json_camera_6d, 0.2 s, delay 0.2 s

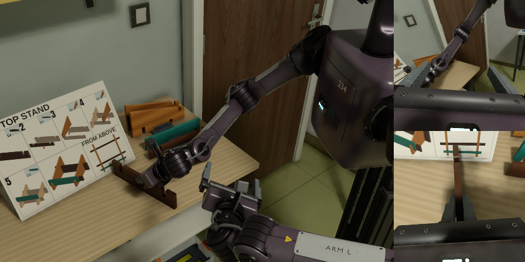R -177 151 1229, -59 29 76, 60 -47 65, 12. L 83 107 907, 13 -49 86, 93 35 6, 110. Base. Camera 904, 0 -81 -59
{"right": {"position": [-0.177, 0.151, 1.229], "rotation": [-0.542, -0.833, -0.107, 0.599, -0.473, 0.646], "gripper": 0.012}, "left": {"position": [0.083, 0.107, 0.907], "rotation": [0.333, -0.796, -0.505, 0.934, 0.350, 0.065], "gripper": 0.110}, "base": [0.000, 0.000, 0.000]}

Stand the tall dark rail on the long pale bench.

{"right": {"position": [-0.177, 0.152, 1.229], "rotation": [-0.544, -0.832, -0.107, 0.599, -0.475, 0.644], "gripper": 0.036}, "left": {"position": [0.082, 0.108, 0.907], "rotation": [0.333, -0.797, -0.504, 0.934, 0.350, 0.065], "gripper": 0.110}, "base": [0.000, 0.000, 0.000]}
